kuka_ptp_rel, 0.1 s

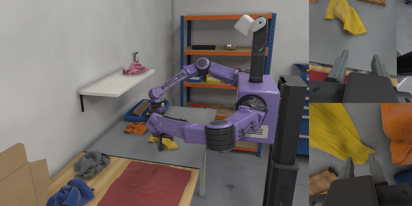R joints 111 19 38 69 -30 -71 -23, 607 -192 50, -1 0 -100, 95 -31 -2, 32. L joints 106 73 65 114 -28 -63 -52, 450 170 148, 0 -74 -67, -100 0 0, 50. Torso joints 715. Base. Camera 148 1323 732, 28 -90 -32, -96 -29 -3

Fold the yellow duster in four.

R: PTP_REL {A1 -1.10, A2 -0.41, A3 0.07, A4 -1.34, A5 0.18, A6 -0.07, A7 -0.68}
R: GRIP(41.4)
L: PTP_REL {A1 0.01, A2 0.06, A3 0.00, A4 0.05, A5 -0.01, A6 -0.01, A7 0.00}
